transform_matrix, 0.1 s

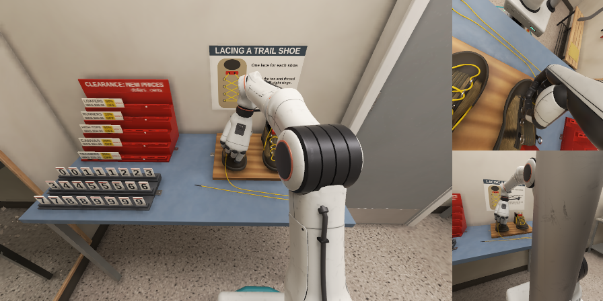R 642 115 78, 44 7 -89, -87 26 -41, 0, tips 22 57 153, 27 77 155, 9 63 96, -14 58 86, -30 55 78. Base. Camera 28 159 587, 78 1 -63, 2 -100 0
matrix: -0.204 -0.872 0.445 0.642 -0.962 0.263 0.073 0.115 -0.180 -0.413 -0.893 0.078; gripper: 0.000; thumb: 0.022 0.057 0.153; index: 0.027 0.077 0.155; middle: 0.009 0.063 0.096; ring: -0.014 0.058 0.086; little: -0.030 0.055 0.078
base: 0.000 0.000 0.000

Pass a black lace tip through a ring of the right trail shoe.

matrix: -0.206 -0.872 0.444 0.642 -0.962 0.264 0.072 0.113 -0.180 -0.413 -0.893 0.079; gripper: 0.008; thumb: 0.024 0.046 0.154; index: 0.024 0.087 0.156; middle: 0.009 0.064 0.102; ring: -0.014 0.058 0.089; little: -0.030 0.056 0.083
